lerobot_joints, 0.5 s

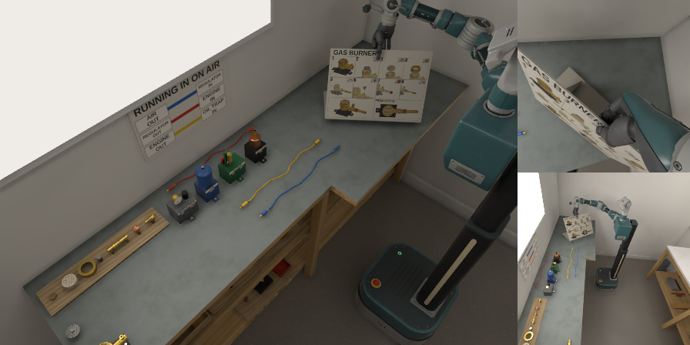R joints 95 52 -85 68 -86 97 -118, 587 -304 265, -42 49 -76, 57 -52 -64, 0, tips 16 40 124, 21 52 125, 6 51 125, -13 49 121, -27 48 109. Torso joints 760. Base. Camera -47 1060 1227, 45 -45 -77, -73 -69 -3
{"j1.pos": 95.0, "j2.pos": 51.9, "j3.pos": -84.9, "j4.pos": 68.1, "j5.pos": -86.4, "j6.pos": 97.5, "j7.pos": -117.7, "grip.pos": 0, "thumb_x.pos": 15.8, "thumb_y.pos": 39.6, "thumb_z.pos": 123.7, "index_x.pos": 21.1, "index_y.pos": 52.1, "index_z.pos": 125.3, "middle_x.pos": 5.6, "middle_y.pos": 51.0, "middle_z.pos": 124.6, "ring_x.pos": -12.9, "ring_y.pos": 48.7, "ring_z.pos": 121.1, "little_x.pos": -27.2, "little_y.pos": 47.7, "little_z.pos": 108.6, "t1.pos": 759.9, "forward.pos": 0.0, "left.pos": 0.0, "turn_left.pos": 0.0}

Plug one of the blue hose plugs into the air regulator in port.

{"j1.pos": 95.0, "j2.pos": 51.9, "j3.pos": -84.9, "j4.pos": 68.0, "j5.pos": -86.3, "j6.pos": 97.6, "j7.pos": -117.7, "grip.pos": 0, "thumb_x.pos": 18.1, "thumb_y.pos": 77.9, "thumb_z.pos": 101.6, "index_x.pos": 19.3, "index_y.pos": 28.9, "index_z.pos": 113.2, "middle_x.pos": 4.8, "middle_y.pos": 41.1, "middle_z.pos": 119.0, "ring_x.pos": -12.1, "ring_y.pos": 45.5, "ring_z.pos": 119.6, "little_x.pos": -26.5, "little_y.pos": 48.1, "little_z.pos": 108.6, "t1.pos": 760.0, "forward.pos": 0.0, "left.pos": 0.0, "turn_left.pos": 0.0}
